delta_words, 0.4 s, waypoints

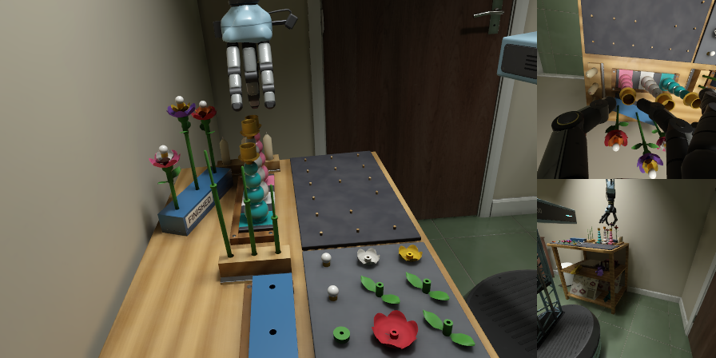R -53 226 839, 0 100 -6, 4 -6 -100, 34, tips 0 -30 176, 30 118 162, 0 28 178, -30 122 160. Base. Camera 1252, -4 46 89, 100 10 0

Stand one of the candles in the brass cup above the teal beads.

R right 12 down 43 away 95 ccw 25 open 1t500500500i500507495r500503498 B500500500
